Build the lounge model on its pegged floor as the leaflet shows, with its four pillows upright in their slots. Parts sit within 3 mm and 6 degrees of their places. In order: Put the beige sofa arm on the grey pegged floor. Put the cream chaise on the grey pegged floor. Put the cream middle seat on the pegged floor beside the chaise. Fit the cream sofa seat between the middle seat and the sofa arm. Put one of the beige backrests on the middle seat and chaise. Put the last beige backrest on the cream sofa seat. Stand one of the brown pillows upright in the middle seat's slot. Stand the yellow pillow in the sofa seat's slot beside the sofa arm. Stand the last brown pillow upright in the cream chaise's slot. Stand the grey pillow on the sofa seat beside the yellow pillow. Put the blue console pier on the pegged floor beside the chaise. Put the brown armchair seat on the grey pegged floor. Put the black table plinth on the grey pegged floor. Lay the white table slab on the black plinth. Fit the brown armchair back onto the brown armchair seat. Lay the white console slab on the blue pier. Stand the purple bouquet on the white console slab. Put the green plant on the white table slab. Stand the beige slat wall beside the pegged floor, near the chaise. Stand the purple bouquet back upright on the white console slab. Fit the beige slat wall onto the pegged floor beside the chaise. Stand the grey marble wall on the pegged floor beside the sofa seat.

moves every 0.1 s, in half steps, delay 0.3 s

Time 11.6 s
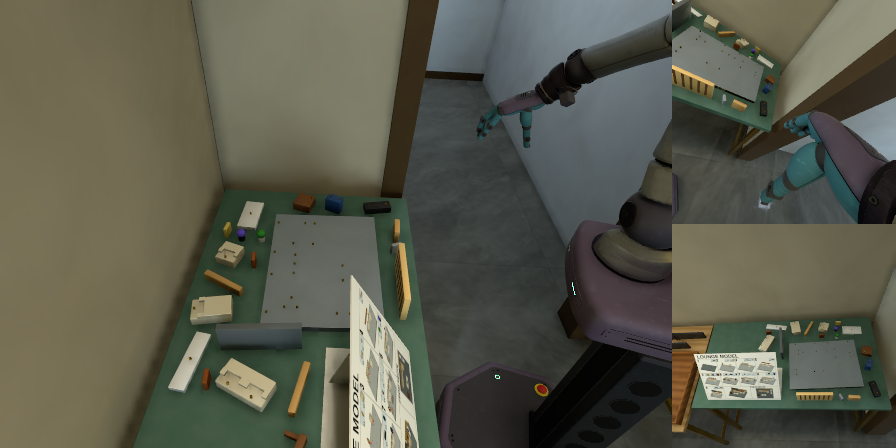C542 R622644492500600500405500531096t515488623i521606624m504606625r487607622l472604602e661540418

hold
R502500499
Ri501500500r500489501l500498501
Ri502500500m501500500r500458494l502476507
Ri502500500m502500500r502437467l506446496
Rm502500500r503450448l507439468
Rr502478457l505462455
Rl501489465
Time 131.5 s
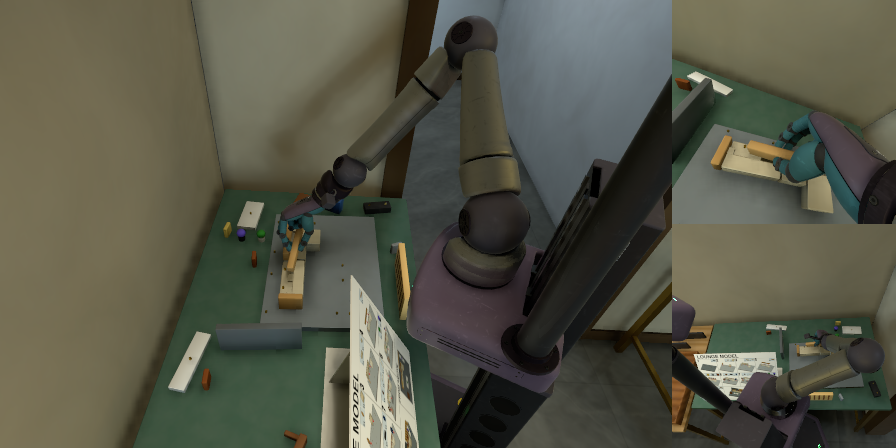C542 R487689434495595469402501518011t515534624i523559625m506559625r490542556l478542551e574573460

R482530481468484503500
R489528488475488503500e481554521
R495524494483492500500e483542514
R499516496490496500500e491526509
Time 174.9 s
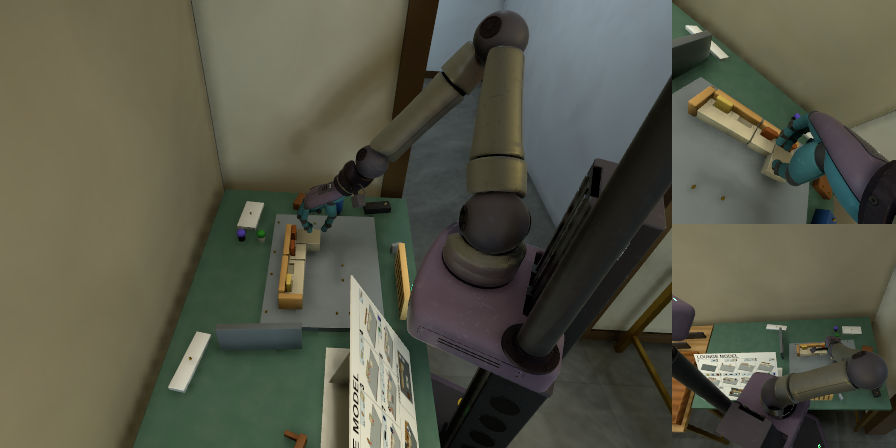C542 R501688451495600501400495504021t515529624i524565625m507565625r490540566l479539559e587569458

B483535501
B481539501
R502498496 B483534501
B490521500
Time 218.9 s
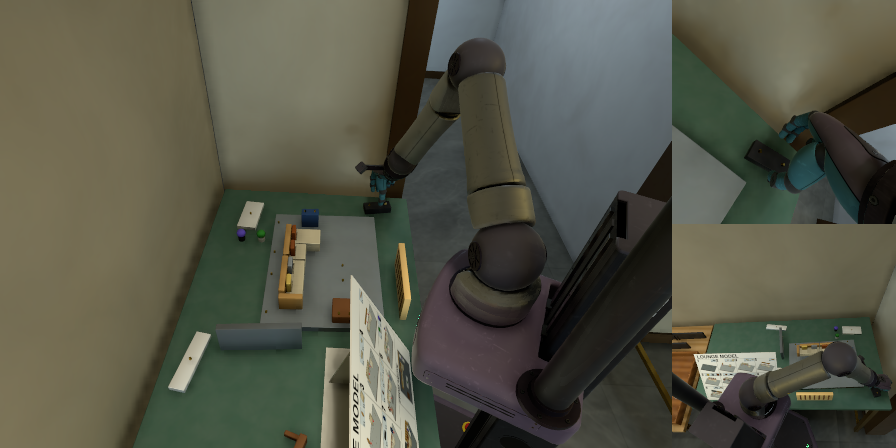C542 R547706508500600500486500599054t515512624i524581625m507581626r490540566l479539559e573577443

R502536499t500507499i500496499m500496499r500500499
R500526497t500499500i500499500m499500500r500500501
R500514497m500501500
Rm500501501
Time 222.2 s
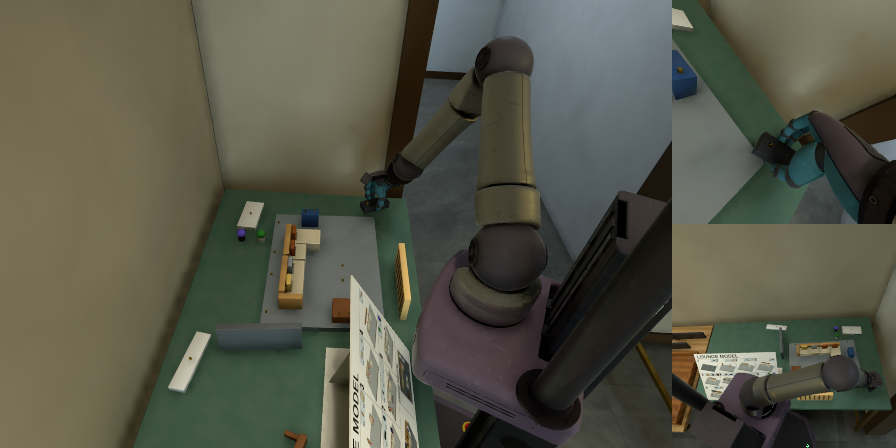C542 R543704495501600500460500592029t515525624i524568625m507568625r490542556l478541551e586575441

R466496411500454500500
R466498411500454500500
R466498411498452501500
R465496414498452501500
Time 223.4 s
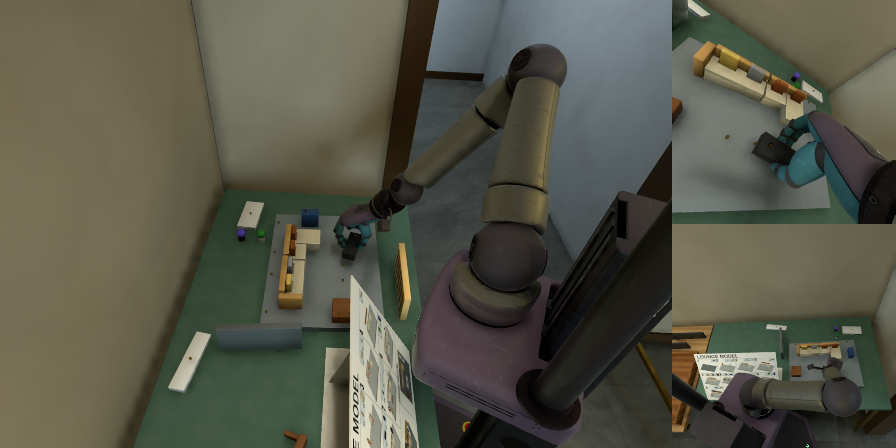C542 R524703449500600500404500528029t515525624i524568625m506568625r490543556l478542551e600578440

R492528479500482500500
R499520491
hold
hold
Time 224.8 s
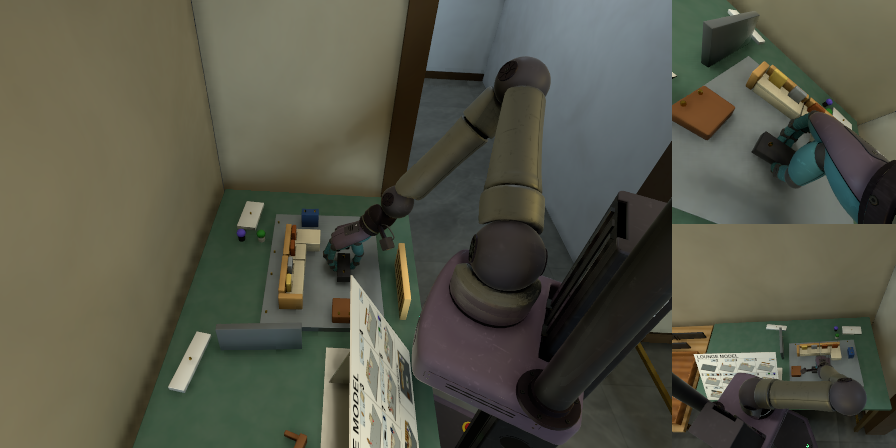C542 R519708437500600500400500501029t515525624i524568625m506568625r490543556l478542551e598585445

R499504498501496502500
R500508497
R502510499
R502512499
R500512497
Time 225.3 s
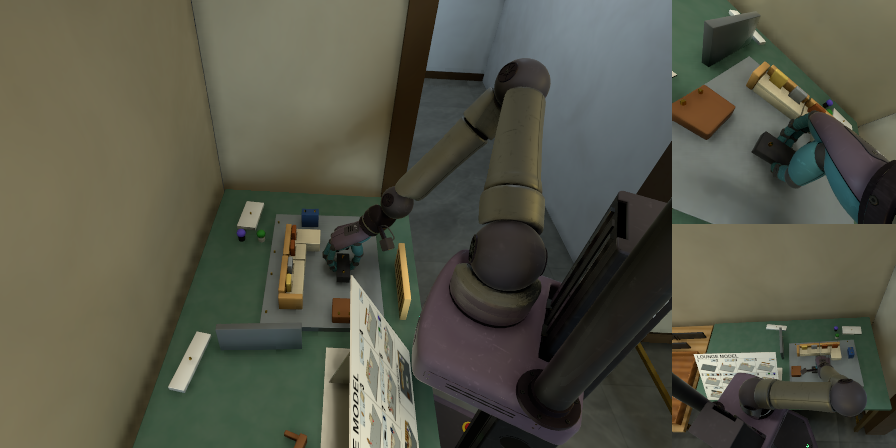C542 R519709437499600500400499500029t515525624i524568625m506568625r490543556l478542551e598586446

R500512497
R500512497
hold
R502498499
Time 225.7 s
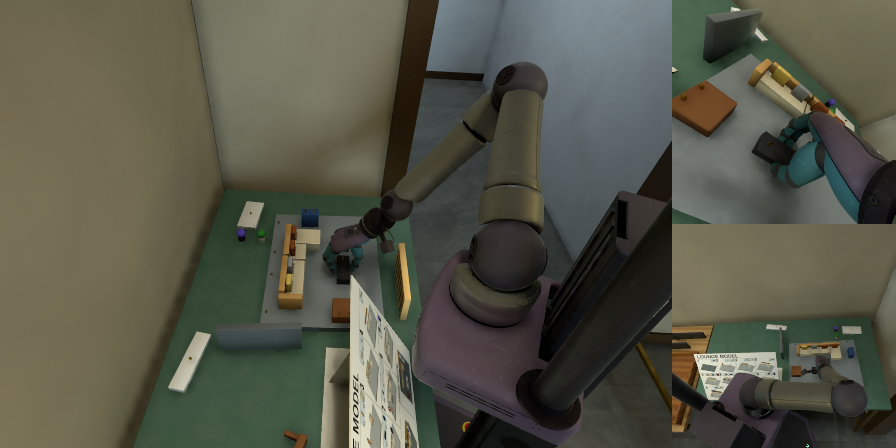C542 R519711437499600500400499499029t515525624i524568625m506568625r490543556l478542551e598588447

hold
hold
hold
hold
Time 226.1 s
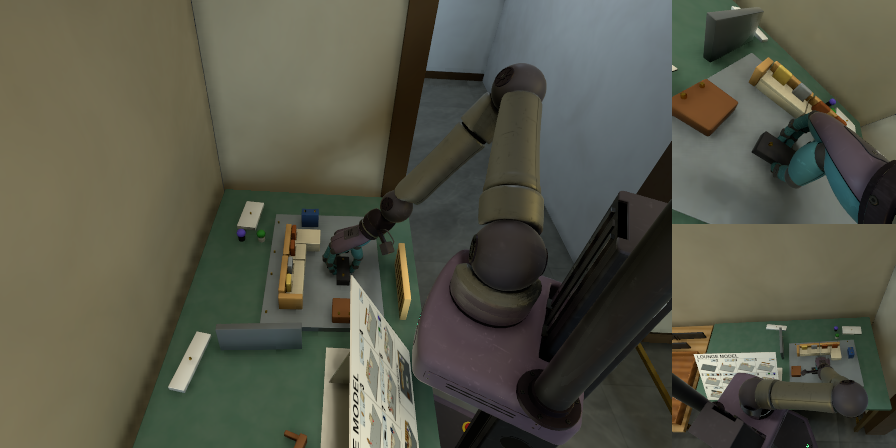C542 R519712437499600500400499499029t515525624i524568625m506568625r490543556l478542551e598589447

hold
Rt501520494i499490497m499490496
Rt500508498i500496499m500496499
Rt500499500i500501500m500501500
Rt500497500i500503500m500503500
Rt500496500i500505500m500505500
Rt500494500i500506500m500507500r500499504l500499503
Rm500505500
Rt500498500i500502500m500502500r500498507l501498506
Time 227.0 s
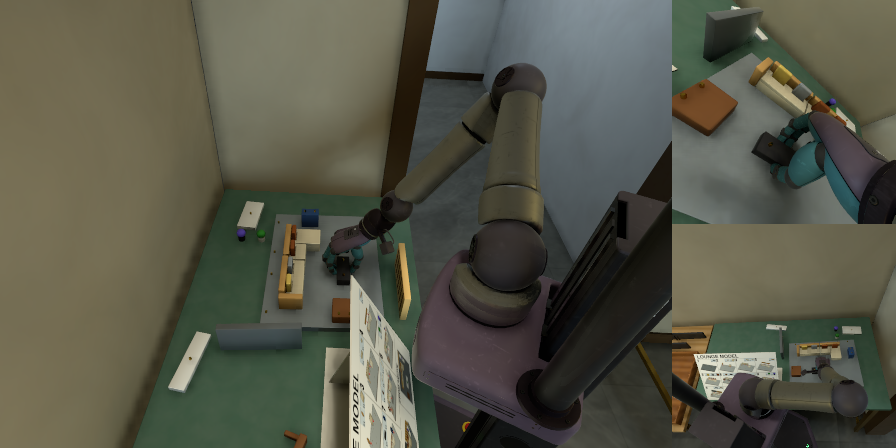C542 R519712437499600500400499499033t515523624i524570625m506570626r490543556l478542551e598589447

Rl500499503
Rr500500503l501498503
Rr500500502l501499503
Rr500500502
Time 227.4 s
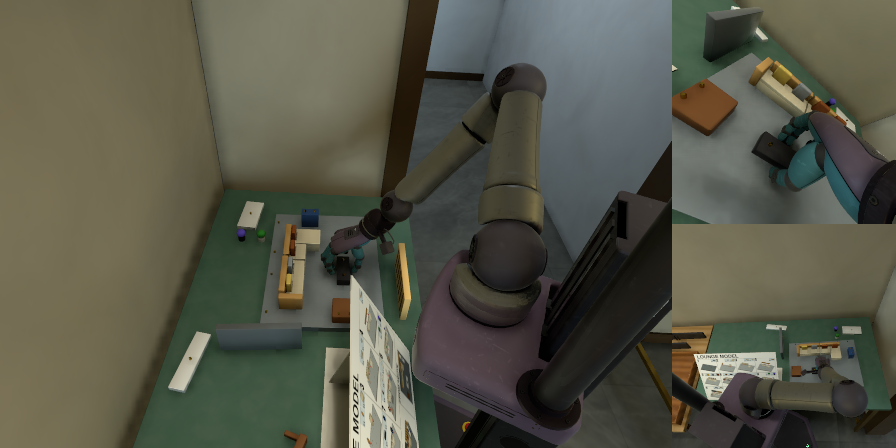C542 R519712437499600500400499499044t515517624i524576625m506576626r490541560l478540554e598589447

Rr500500502
Rr500500502l500500501
hold
R500484497
R499462498
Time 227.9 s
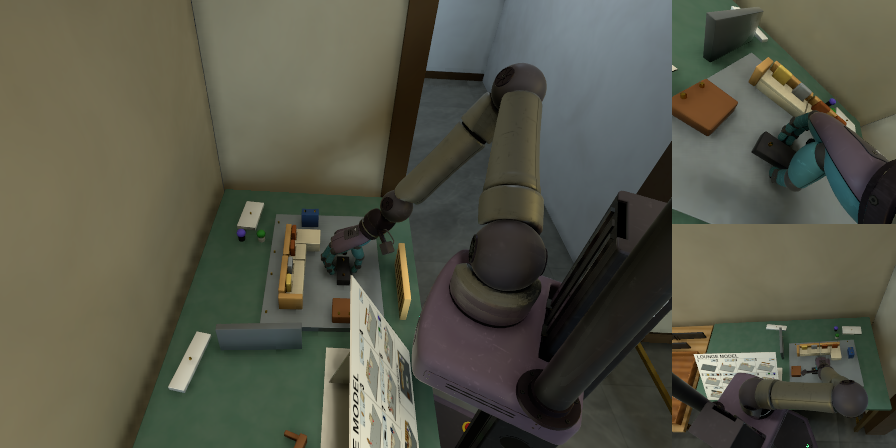C542 R519712437499600500400499499043t515518624i524576625m506576626r490541566l479539559e598589447

R489438508
R475424520500502500500t500496500i500503500m500503500
R451426542500504500500t500484500i500515500m500515500
R430436560500504500500t500484500i500516500m500516500
R410454574500504500500
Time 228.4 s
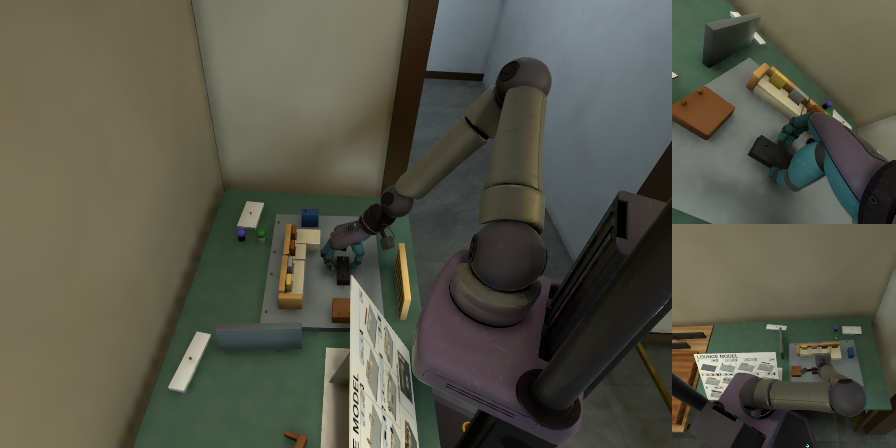C542 R518706438499600500400499499043t515518624i524576625m506576626r490541566l479539559e599584445

R402468580500504500500
R399482582500504500500
R402490583500504500500
R402496583501506502500
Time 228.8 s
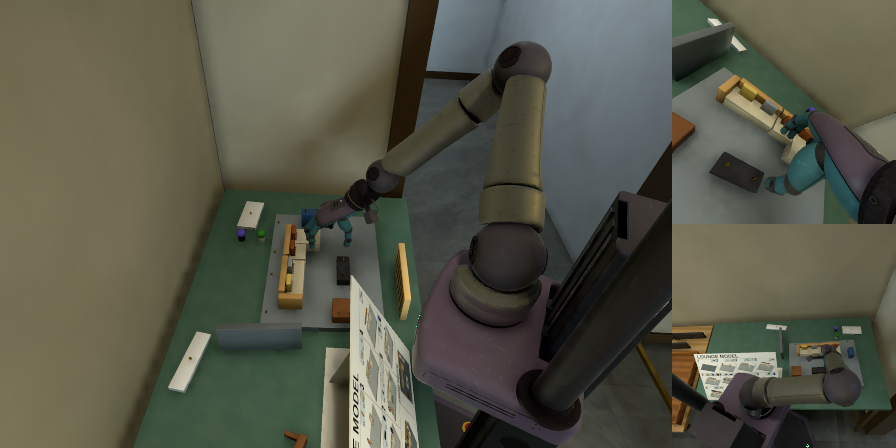C542 R507695447499600500400499502074t515503624i524591626m506591626r490541566l479539559e592577442

R402498583501506502500
R400500584
R400502584502504499500
R402506583502506499500
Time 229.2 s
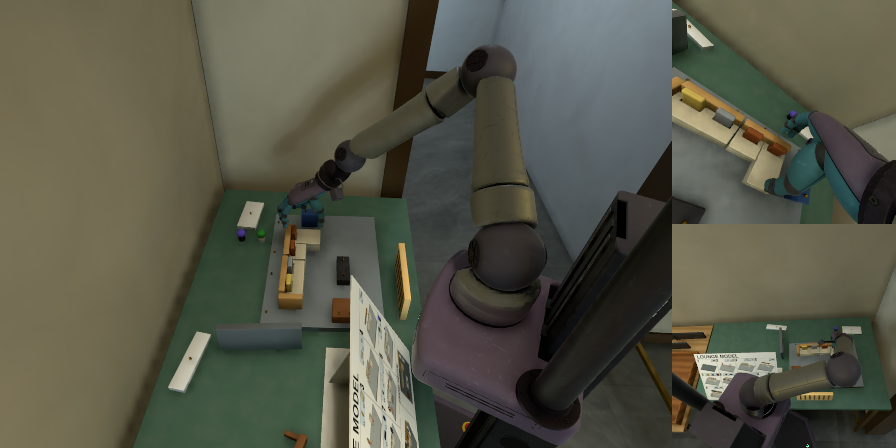C542 R489693463500600500400500504076t515501624i524592625m506592626r490541566l479539559e578581445

R402510583
R403520582501506502500
R407532579
R422546566501504502500
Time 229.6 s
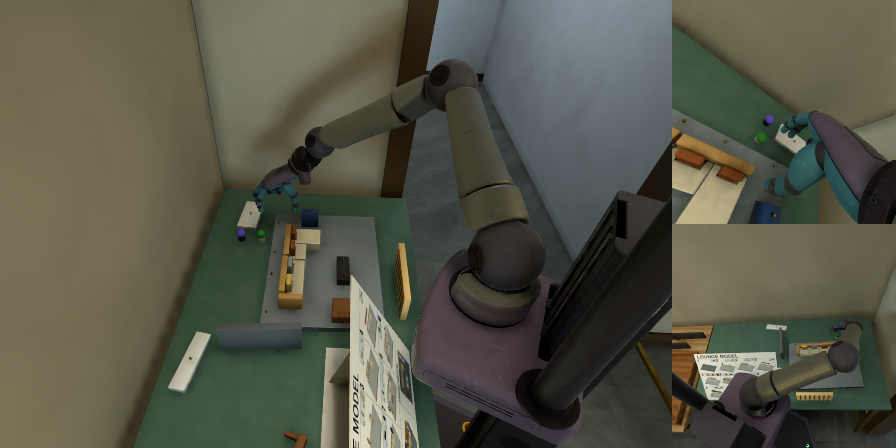C542 R471694478500600500400500507076t515501624i524592625m506592626r490541566l479539559e563590448

R440558550503504500500
R465558530503504500500
R483548514
R496530505
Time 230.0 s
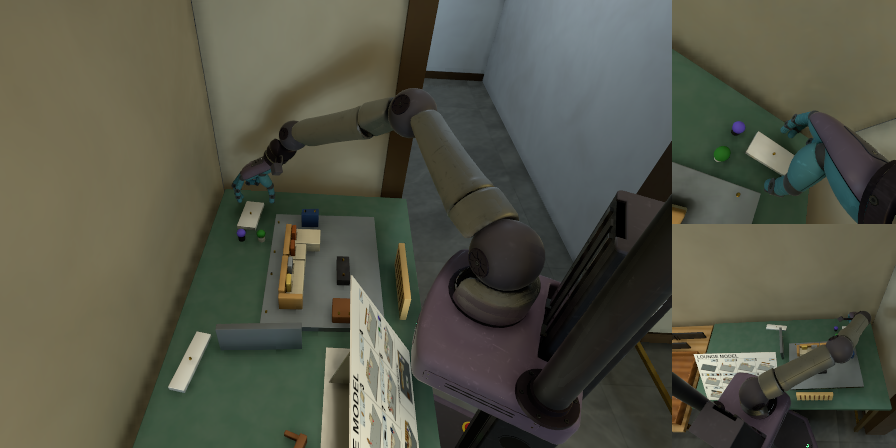C542 R454699492500600499400500510076t515501624i524592625m506592626r490541566l479539559e547607449

hold
hold
hold
R500514497
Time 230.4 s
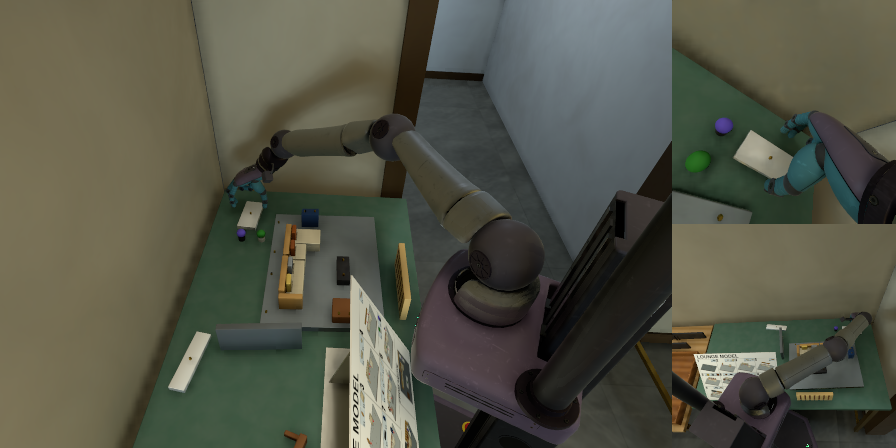C542 R450708496500600500401500511076t515501624i524592625m506592626r490541566l479539559e541619447

R502528499t500505500i500495500m500495500
R500538497t500507500i500497500m500497499r500500499
R502536499t500504500i500496500m500496500r500499500
R503530498t500509500i500496500m500496500r500500499
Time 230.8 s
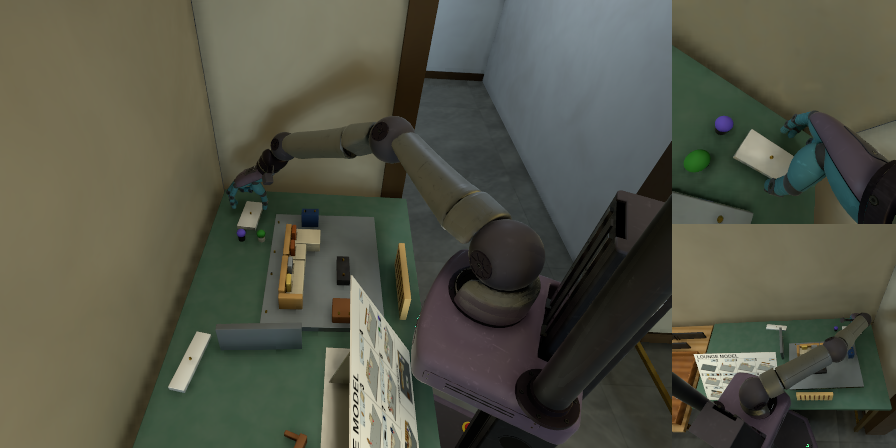C542 R450710496500600500401500511076t515501624i524592625m506592626r490541566l479539559e541620447

R503522498t500499500i500499500m500499500r500500501
Rt500498500r499500500
R500504497r500500501
hold
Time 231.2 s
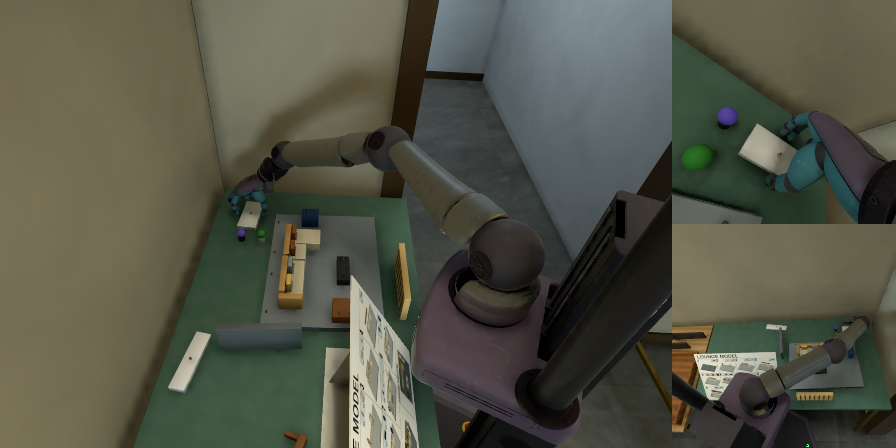C542 R450716496500600500401500511062t515510624i524586625m506587625r490540566l479539559e540625447

Rt500506500i500494500m500494500
Rt500503500i500499500m500499500r500500499
Rt500511500i500496500m500495500r500500498l500501499
Rt500505500i500495500m500495500r500500499l500501500
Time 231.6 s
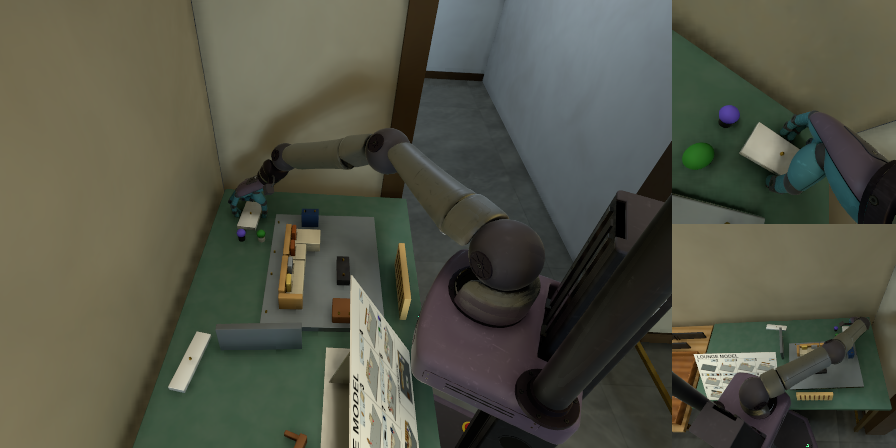C542 R450718496500600500401500511066t515506624i524587625m506588625r490540567l479539559e539626447

Rt500504500i500495500m500495500
Ri500499500m500499500r500500501l500500501
Rt501511499i499497500m500497500r500500499l500500499
Rt501521496i499492499m500492498r500500497l501500497
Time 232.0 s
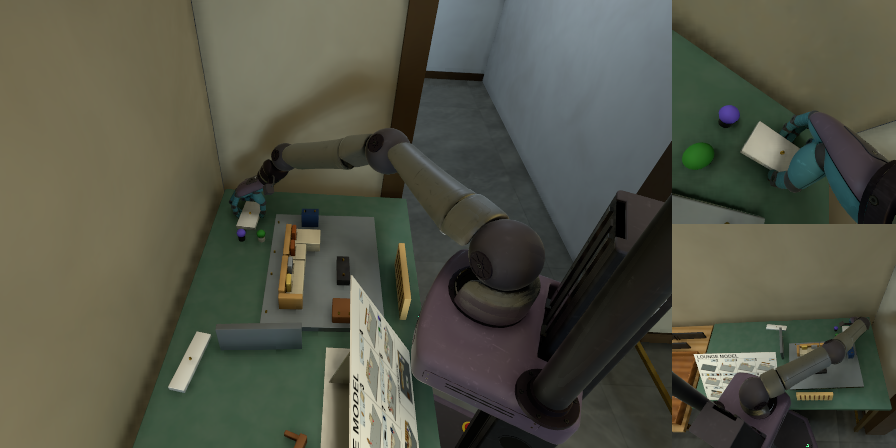C542 R450718496500600500401500511054t515513624i524582626m506582625r490540565l478540559e539626447

Rt502525495i499489499m500489498
Rm500488497r500500497l501501497
Rt501524495i499486498m500486497r500500497
Rl500500498
Rr500500497l500500498
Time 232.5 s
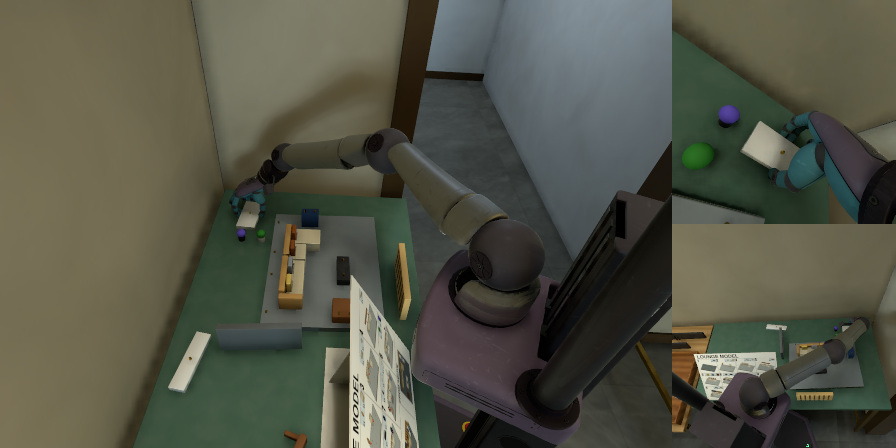C542 R450718496500600500401500511051t515516624i523582626m506582625r490540563l479540557e539626447

hold
Ri499488499m499487497r500501497l500501498
hold
R502486499
R502468499t502523495m500488497r499501499l500501498
R505444494
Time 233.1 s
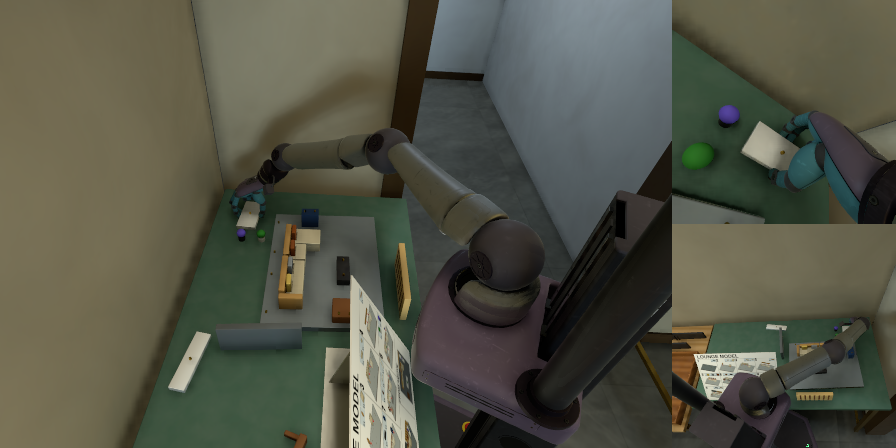C542 R450718496500600500401500511051t515516624i523581625m506581625r490541558l479541553e539626447

R510424483
R520414463500498500500t501524495r500501499
R533416437
R549432413500496500500
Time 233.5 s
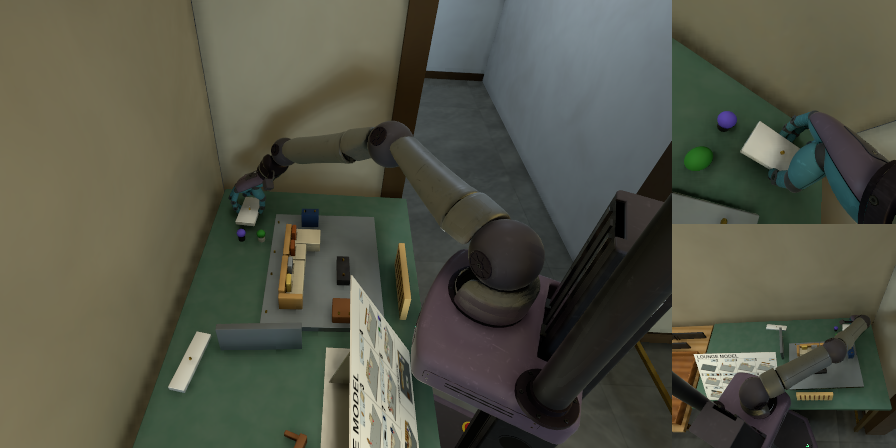C542 R450711496500600500401500511051t515516624i523581625m506581625r490542557l478542551e540622447

R557450398
R562468391497496500500
R564480390497496500500
R571486393
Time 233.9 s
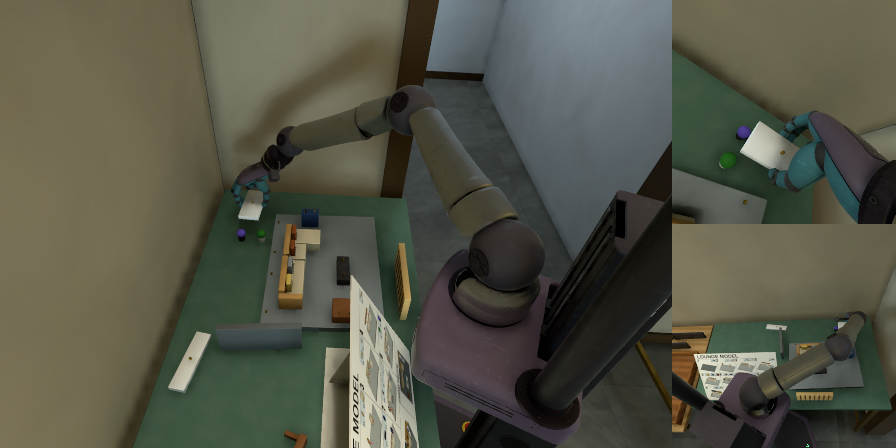C542 R456698485500600501400499510051t515516624i523581625m506581625r490542556l478542551e548603448

R577486398500496500500
R587486405
R596486414499496498500
R603488424499496498500
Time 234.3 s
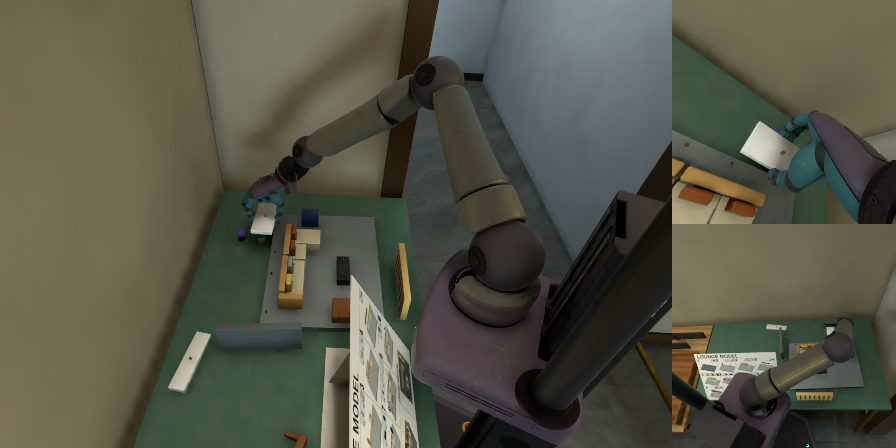C542 R467694466499600500400499508051t515516624i523581625m506581625r490542556l478542551e558587445

R609488432499496498500
R613490441498496501500
R619492449497496500500
R619502454499496498500
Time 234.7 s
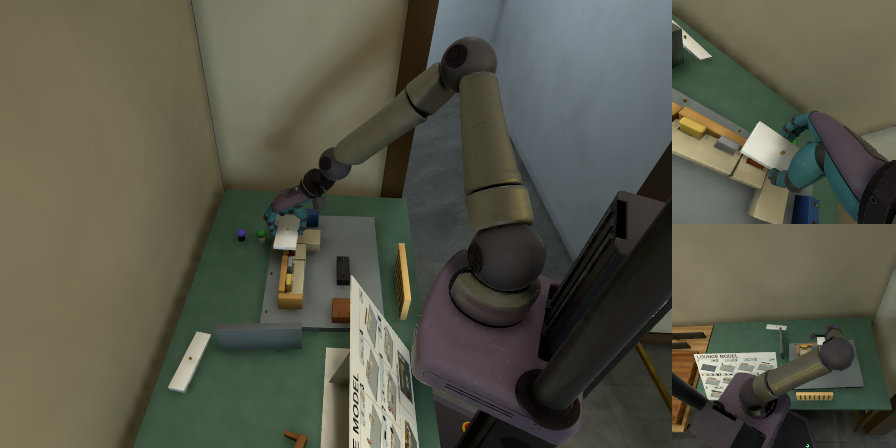C542 R484692451500600501400500506051t515516624i523581625m506581625r490542556l478542551e569576442

R616514456499496498500
R601534462500496500500
R578552471
R550558481500496500500
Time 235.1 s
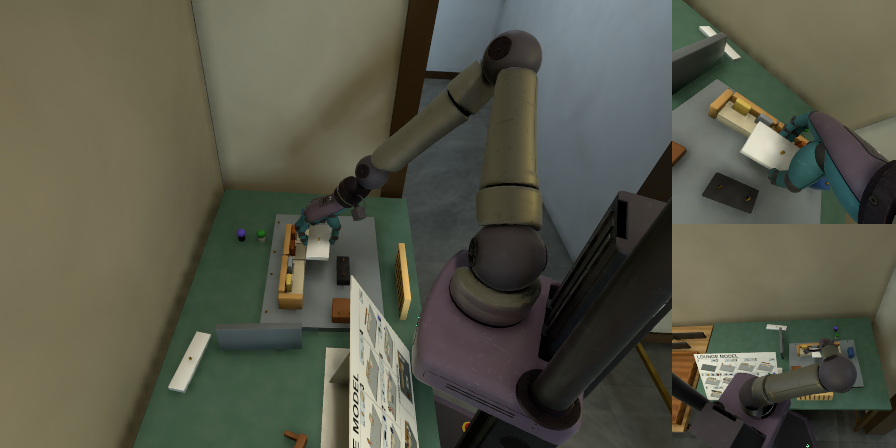C542 R505691442500600500400500504051t515516624i523581625m506581625r490542556l478542551e587572439

R525552490
R511538495499498498500
hold
hold
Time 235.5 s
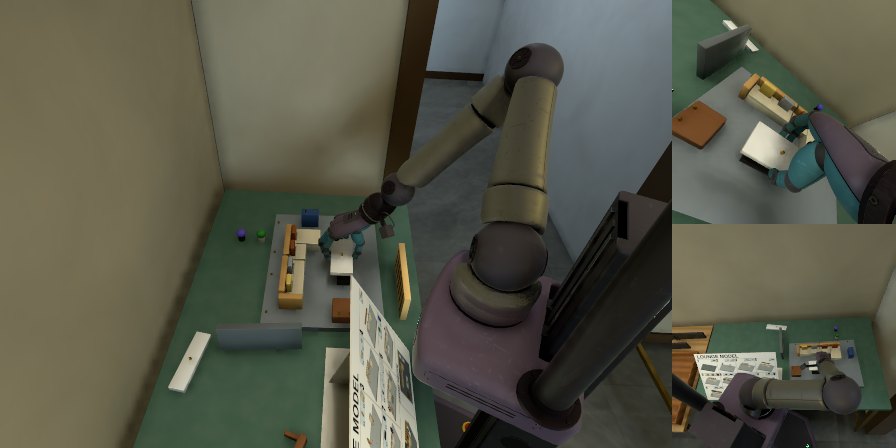C542 R518700437499600500400499502051t515516624i523581625m506581625r490542556l478542551e599577441

hold
hold
R500500500
R502502499500498503500
R502506499
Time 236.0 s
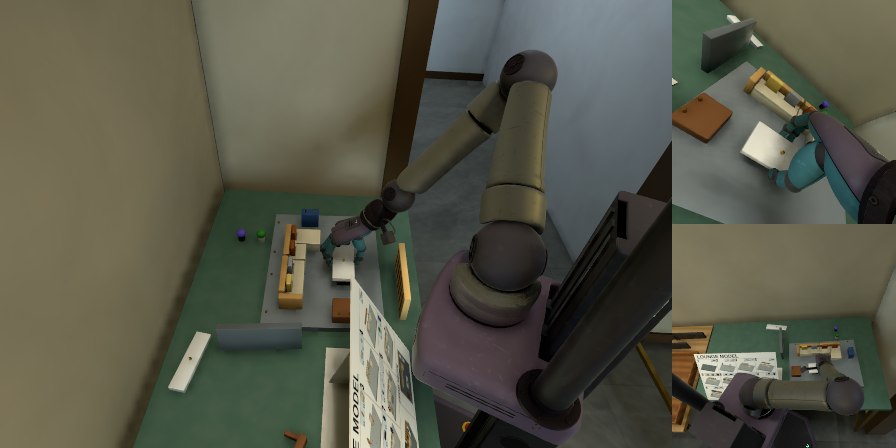C542 R519704437500600500400500501051t515516624i523581625m506581625r490542556l478542551e599581443

R502508499500498503500
R500510497
R500510497
R502510499
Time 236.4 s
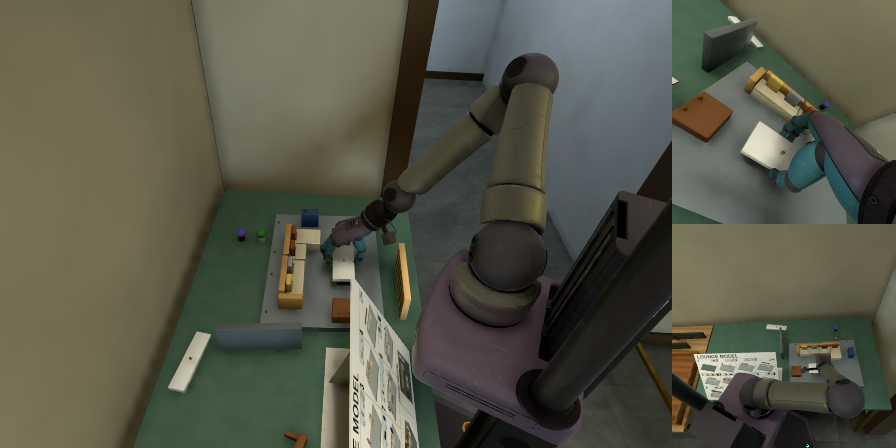C542 R519705437499600499400499500051t515516624i523581625m506581625r490542556l478542551e600583443

R502510499
R502510499
R500510497
R500508497
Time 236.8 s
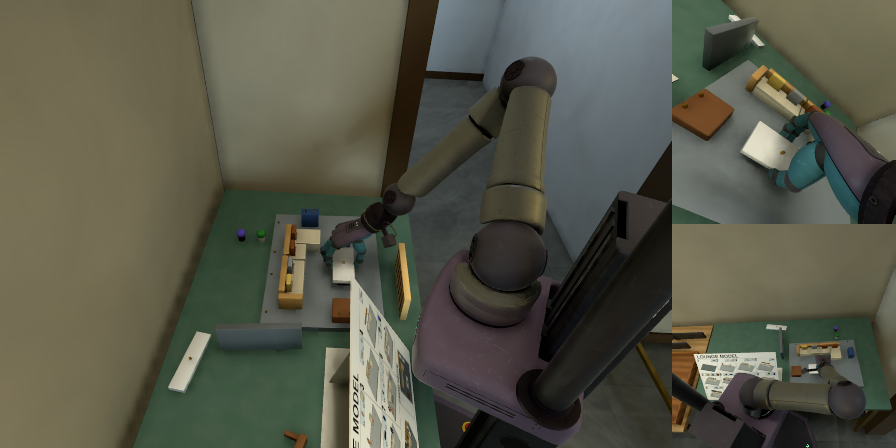C542 R519707437499600499400499500051t515516624i523581625m506581625r490542556l478542551e601585445

R500498497
hold
hold
R500500500
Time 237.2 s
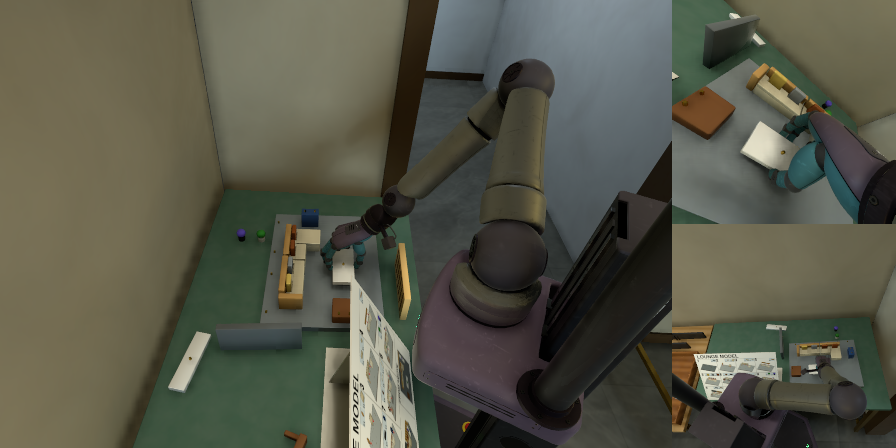C542 R519708437498600499400498500050t515516624i523581625m506581625r490542556l478542551e600586445

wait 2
Rt501522496i500489499r500501500
Rt500511499i500495500m500494500
Rt500499500i499500500m500501500r500499500
Rt500498500i499502500m500502500r500499500
Rt500496500i500504500m500504500
Rt500492500i500507500m500507500r500499502l500499502
Ri501505500m500505500r500499504l500499503
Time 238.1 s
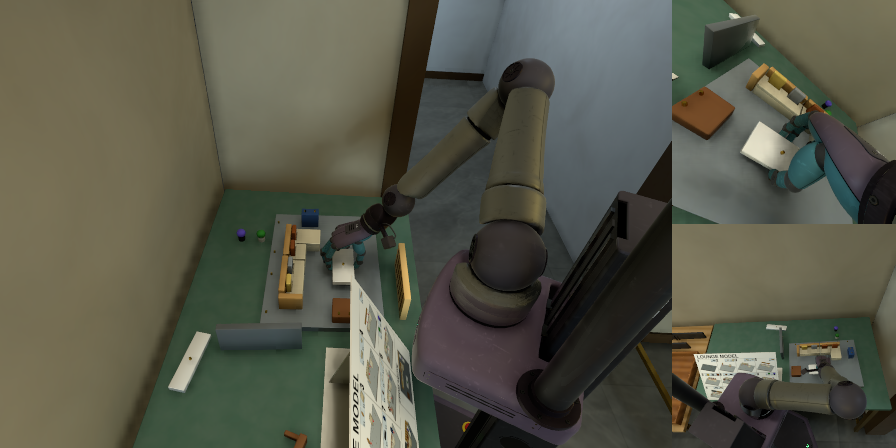C542 R519708437499600499400499500052t515515624i524582626m506582625r490543556l478542551e600586445

Rt500496500i500501500m500501500l501498506
Rr500499506l500499504
hold
Rr500500504l500500502
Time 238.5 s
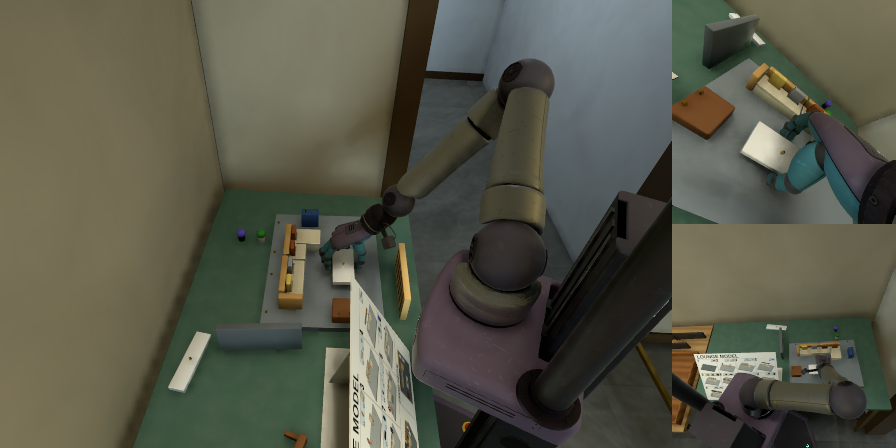C542 R519708437499600499400499500066t515507624i523588626m506588625r490541558l478541552e600586445

Rr500500502
Rr500500502
Rl500500501
hold
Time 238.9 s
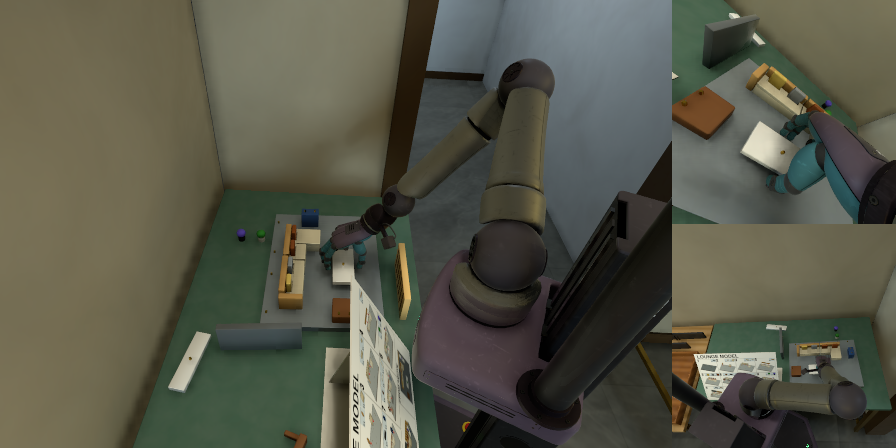C542 R519708437499600499400499500066t515506624i523587626m506587625r490540564l478540557e600586445

R500486497
R500466497l501500501
R495444494500508500500l501499501
R486428488500518500500t500499500i500502500m500502500
R467424474500530500500t500494500i500506500m500506500
R445430458500540500500
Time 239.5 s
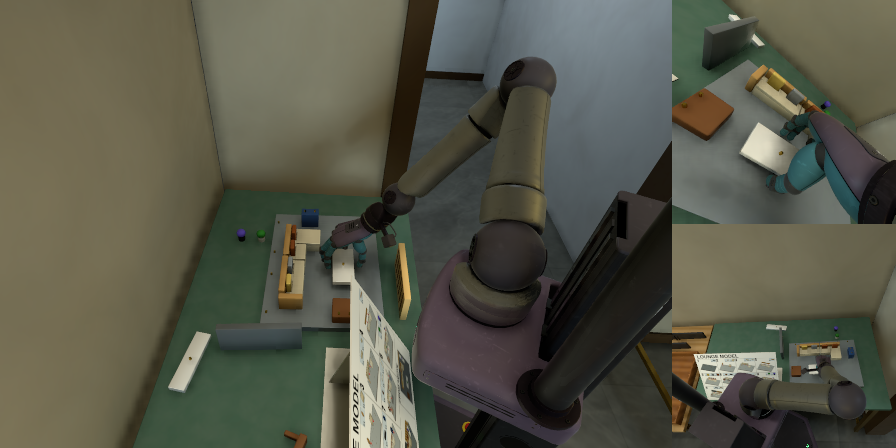C542 R519706437499600499400499500066t515506624i523587626m506587625r490540566l478540559e601584444

R426448445500544500500
R414464439500546500500
R409480435500546500500
R409490432502546499500e336466423
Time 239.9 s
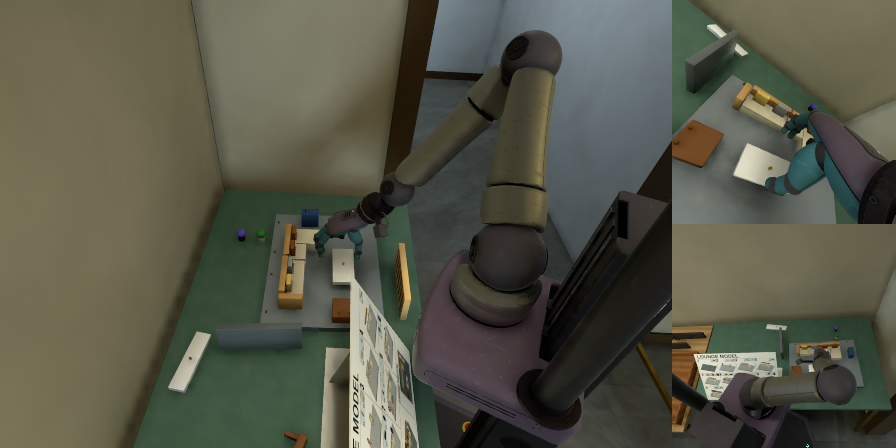C542 R514693434498600499401499516075t515502624i523592626m506592625r490540566l479539559e591569436

R415496426502546499500
R422498418502546499500
R435500406500546500500
R447502398500546500500e398508423
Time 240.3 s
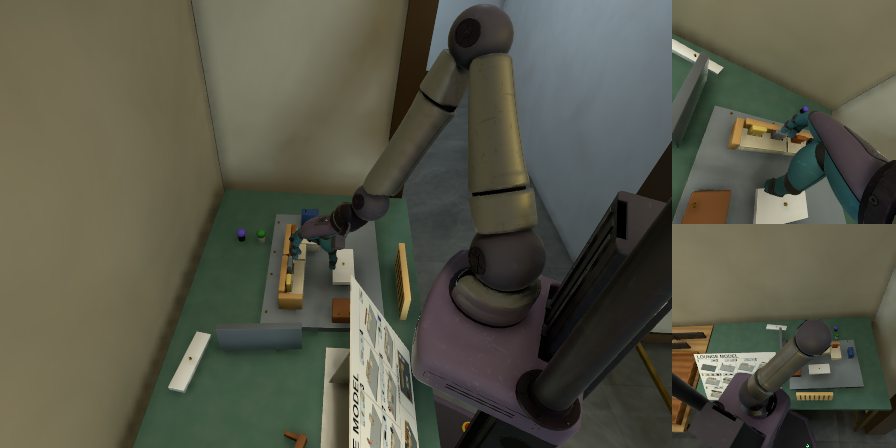C542 R498689423498600499410499543078t515501624i523593626m506593625r490540566l479539559e562558423

R462502392500546500500e409514432
R476504387500546497500e417520436
R489502385500546497500
R499504385499546498500
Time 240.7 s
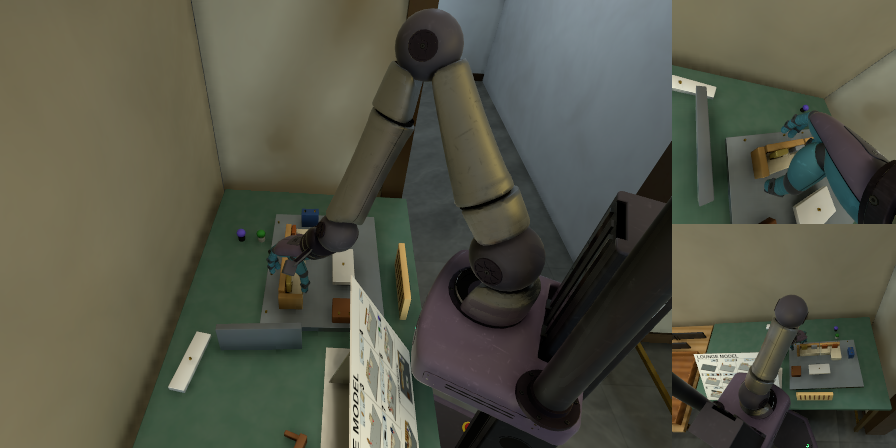C542 R485689407498600500425499567078t515501624i523593626m506593625r490540566l479539559e540557409

R506502385500546500500
R513502385500546500500
R519502386499546498500
R523504388499546498500
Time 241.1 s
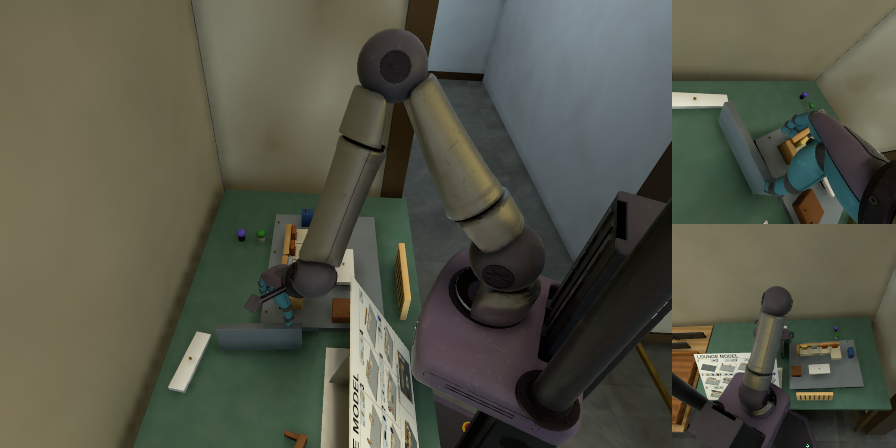C542 R481689387499600500447499585078t515501624i523593626m506593625r490540566l479539559e526561398

R524504389499546498500
R526506388499546498500
R527508390499546498500
R527514390499546498500
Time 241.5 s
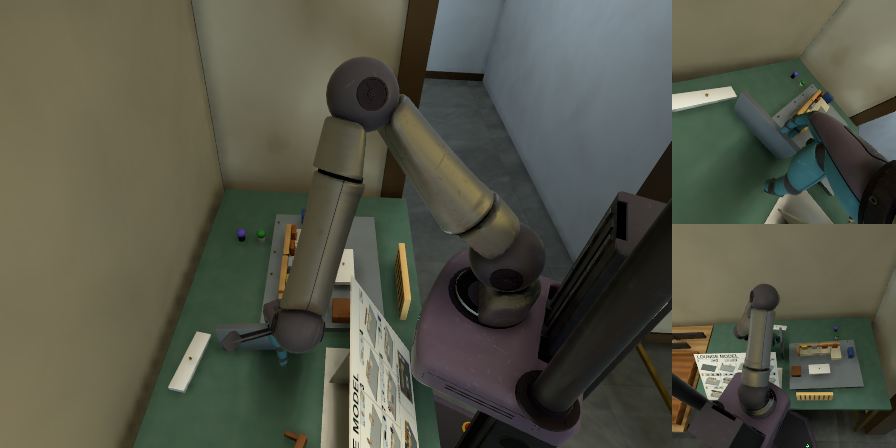C542 R483690367499600501474499596078t515501624i523593626m506593625r490540566l479539559e516566386

R525524394500546500500
R523534395500546500500
R522546410500542500500
R517554431497538500500
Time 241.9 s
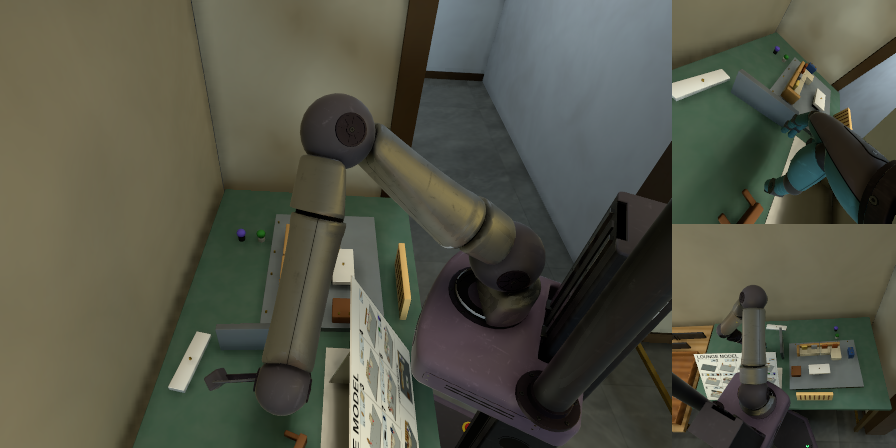C542 R488691347500600500502500600078t515501624i523593626m506593625r490540566l479539559e508574374

R512554459497530500500
R508546480497520500500
R503532493500512500500
hold
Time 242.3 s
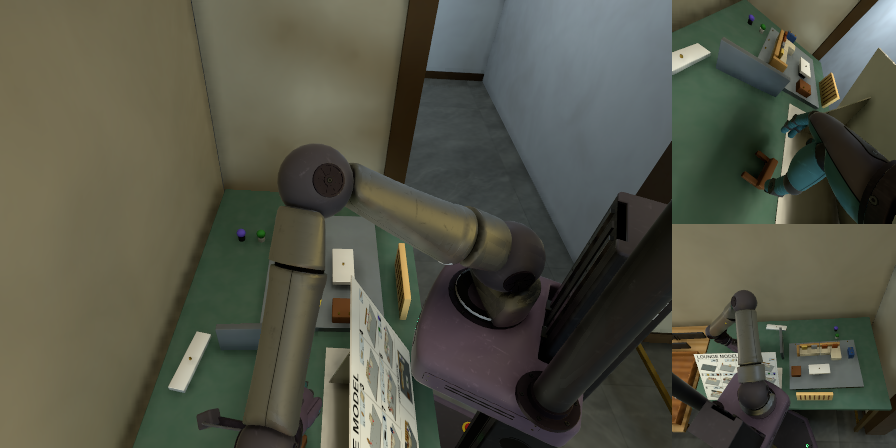C542 R491699330500600501528499596078t515501624i523593626m506593625r490540566l479539559e501586362

hold
hold
hold
R503498500
